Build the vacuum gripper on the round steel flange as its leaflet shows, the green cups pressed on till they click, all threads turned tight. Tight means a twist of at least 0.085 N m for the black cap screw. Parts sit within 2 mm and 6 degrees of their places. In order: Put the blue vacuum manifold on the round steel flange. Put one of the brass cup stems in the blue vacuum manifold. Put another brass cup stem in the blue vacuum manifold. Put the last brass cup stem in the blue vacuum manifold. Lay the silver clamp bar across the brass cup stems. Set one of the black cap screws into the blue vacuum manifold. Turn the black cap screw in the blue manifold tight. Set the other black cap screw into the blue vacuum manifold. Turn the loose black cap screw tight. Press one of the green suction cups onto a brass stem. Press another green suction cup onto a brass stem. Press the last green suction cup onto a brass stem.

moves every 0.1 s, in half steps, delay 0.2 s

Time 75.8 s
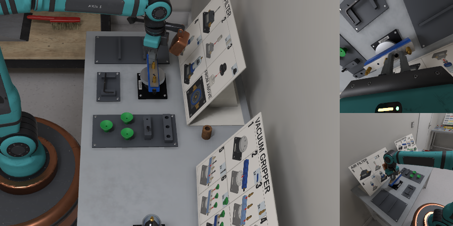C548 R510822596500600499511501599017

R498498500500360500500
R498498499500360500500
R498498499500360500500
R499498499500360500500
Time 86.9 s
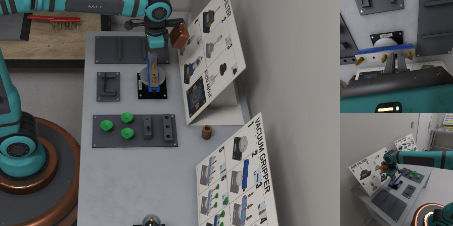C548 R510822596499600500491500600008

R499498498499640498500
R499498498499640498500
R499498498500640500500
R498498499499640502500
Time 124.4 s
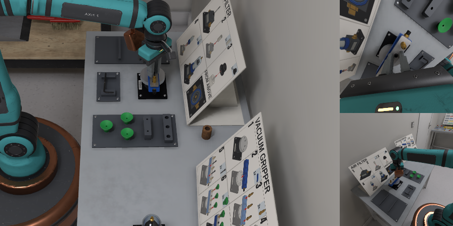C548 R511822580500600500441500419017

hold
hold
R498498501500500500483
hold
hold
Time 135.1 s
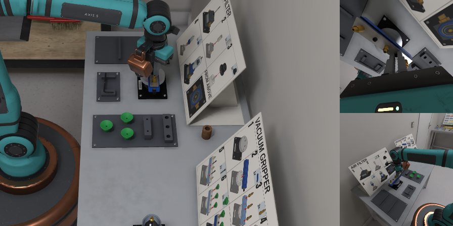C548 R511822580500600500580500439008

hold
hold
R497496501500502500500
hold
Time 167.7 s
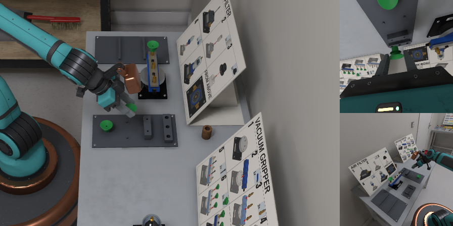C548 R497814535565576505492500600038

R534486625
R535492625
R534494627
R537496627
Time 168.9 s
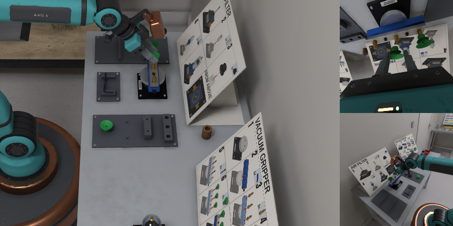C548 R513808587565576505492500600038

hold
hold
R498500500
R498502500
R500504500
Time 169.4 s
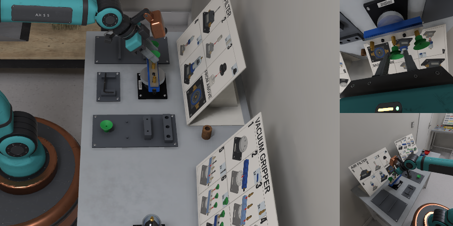C548 R513809588565576506491500600038

R500508500
R500510500
R498512500500498498500
R498510500
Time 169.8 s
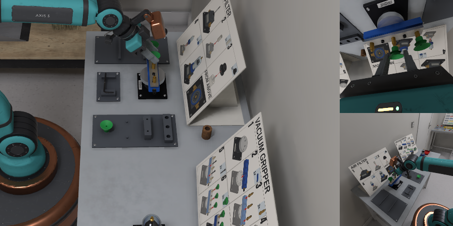C548 R513810588565576506491500600038

R496510500
R498510500500500500500
R498512500
R498512500
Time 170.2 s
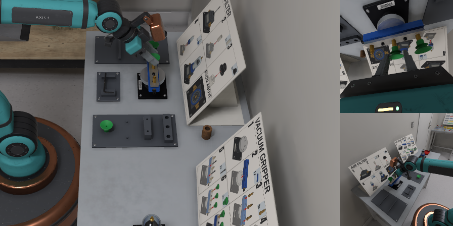C548 R513812588565575506491500600038

R498516500
R498518500
hold
hold
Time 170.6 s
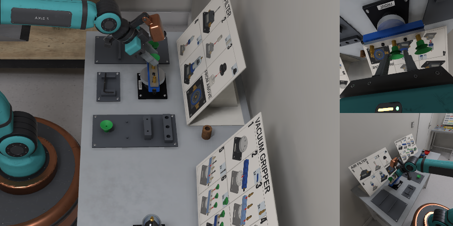C548 R513813588566574506491500600038

R500510500
R500506500
R500500500
R498494500
R498492500
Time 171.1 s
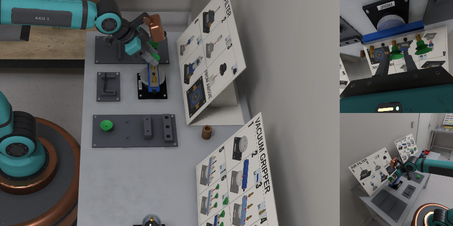C548 R513813588566575506491500600038

hold
hold
R498496500500500498516
R498498500
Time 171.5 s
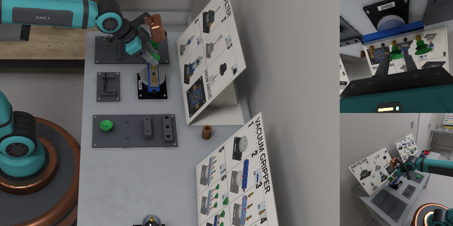C548 R513813588565576506491500600038

hold
R498502500500500500500
hold
hold
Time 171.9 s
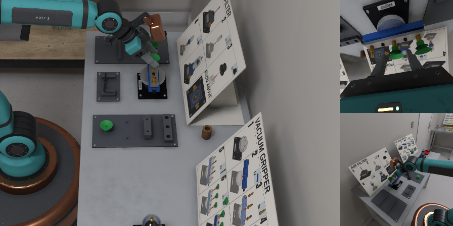C548 R513813588565575506491500600054

R498498500
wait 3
R496490500
R492482497
R481470488
R470464475
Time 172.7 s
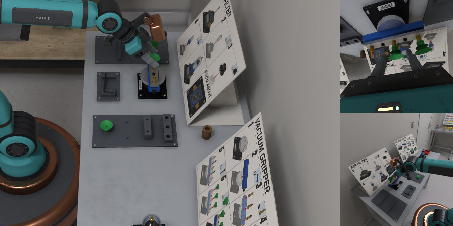C548 R513812588565576506491500600054

R454468452
R442476428
R430488407
R425496397
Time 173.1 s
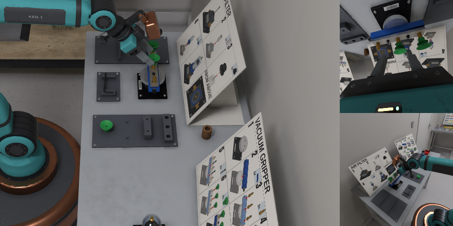C548 R508807583565576506491500600054

R425502395
R429502397
R435502401
R439502406
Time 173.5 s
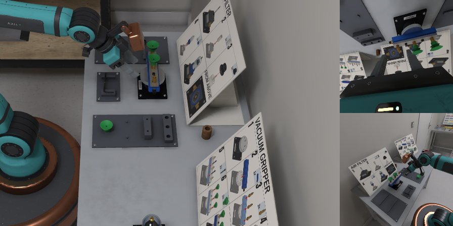C548 R496807567565575507490499600054

R440506410
R440512412
R444524416
R453544429498502500500
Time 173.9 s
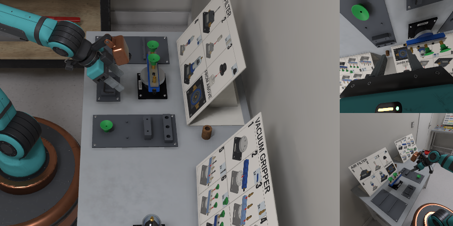C548 R486807552566575507490499600054

R465562444
R474576457
R479582466
R481580470
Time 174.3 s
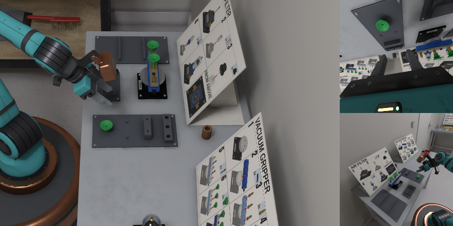C548 R478814541566575506491500600054

R484572474
R488556481
R491540487
R495520491
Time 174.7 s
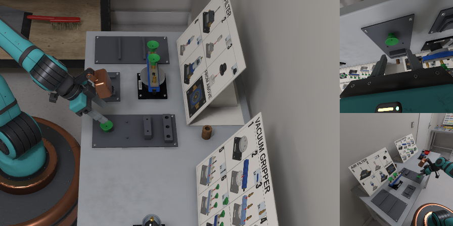C548 R475828536566575506491500600054

hold
R498502498
hold
hold
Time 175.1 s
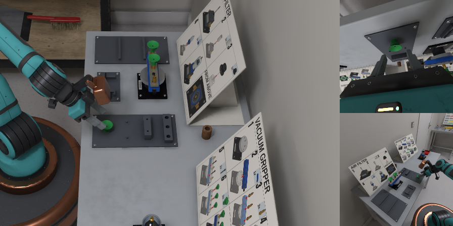C548 R475831535566575506491500600054

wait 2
R500498498
hold
R502498498
hold
R500500498
hold
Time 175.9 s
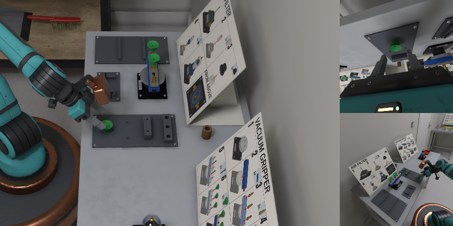C548 R475831535566575506491500600054

hold
R500500498
R502506498
R506514499
R512526499
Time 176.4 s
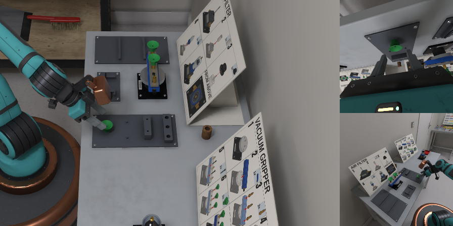C548 R475831535566575506491500600054

R516536501
R516536501502502502500
R512530501
R508516499
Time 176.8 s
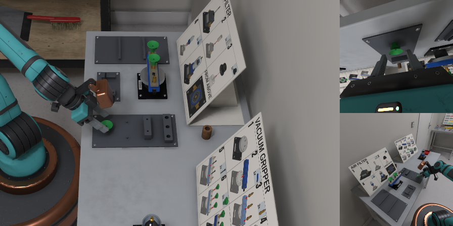C548 R477837535566575506491500600054

R502506498500500500500
hold
R498498500500500500460
R500498500500500500460
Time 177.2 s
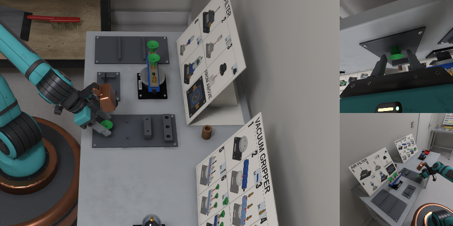C548 R478839535565576506492500600054

R500498498500500500460
R500500498500500500490
R498500498500500500490
R498500500500500500490
hold
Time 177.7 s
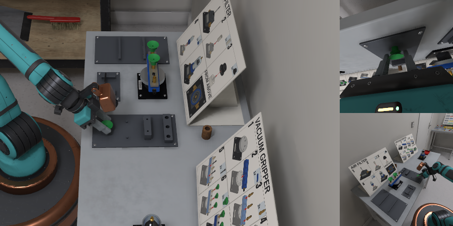C548 R478839535565576506492500600038

R500498500
hold
hold
hold
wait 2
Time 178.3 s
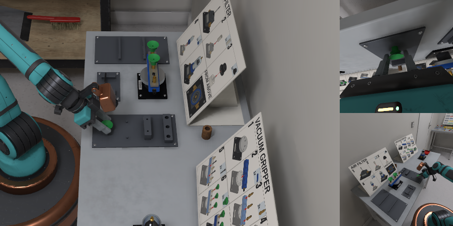C548 R478839535565576506492500600038

R500490498
R500478500
R504452504
R509424509
R515396515
R523380520
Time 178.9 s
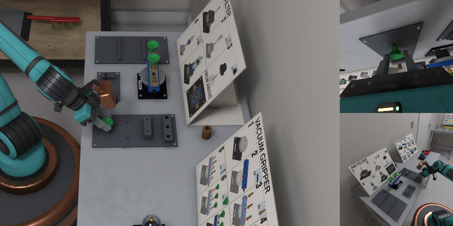C548 R479834535565576505492500600038

R530380528
R541394539
R554422554
R567450567
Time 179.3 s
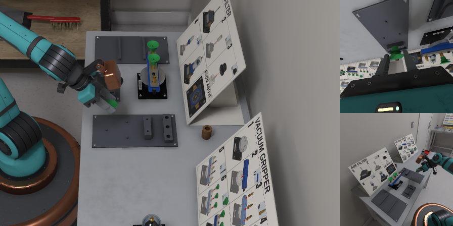C548 R482816539565576505492500600038

R578472580
R586484587
R591494593
R593496595
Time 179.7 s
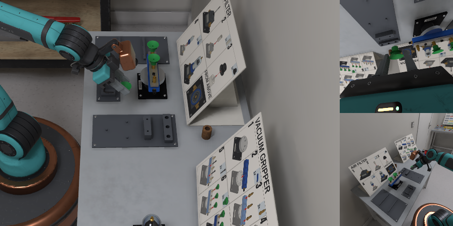C548 R493807550564576505492500600038

R588502591
R574506578
R554510558
R533512537
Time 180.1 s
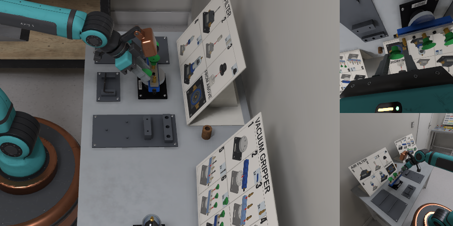C548 R508807565565576505492500600038

R517508517
R506504506
hold
hold
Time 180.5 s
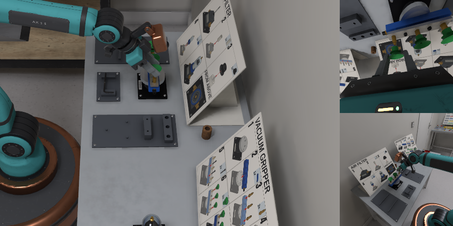C548 R514809571565576505492500600038

hold
hold
hold
R496498502
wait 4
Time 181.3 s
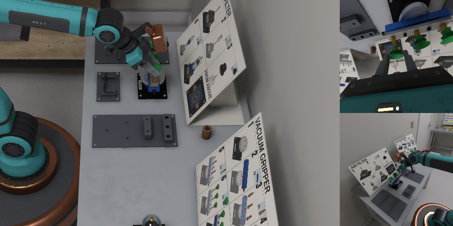C548 R514809572565576506492500600038

hold
R498502500
R498506500500498500500
R498510500
R498510500
R498510500
R498510500
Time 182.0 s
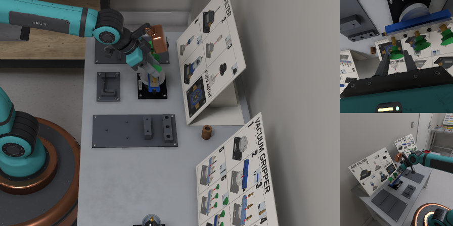C548 R514810572565576506491500600038

R498512500
R498512500
R498512500
R498514500
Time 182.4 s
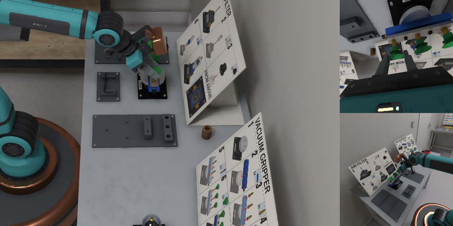C548 R514812572565576506491500600038

R498516500
R498518500
hold
hold
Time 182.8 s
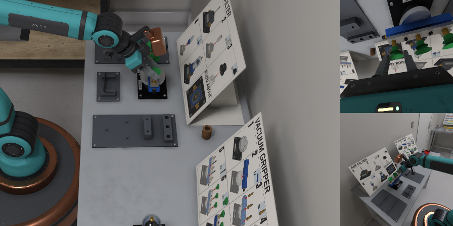C548 R514812572566575506491500600038

R500510500
R500504500
R500498500
R498492500
hold
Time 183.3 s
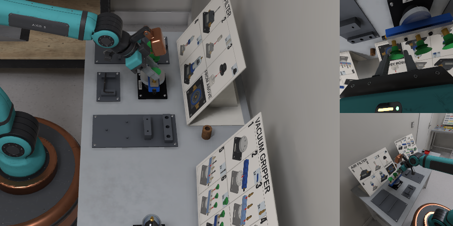C548 R514812572565575506491500600038

hold
hold
R498494500500500498516
R498496500
hold
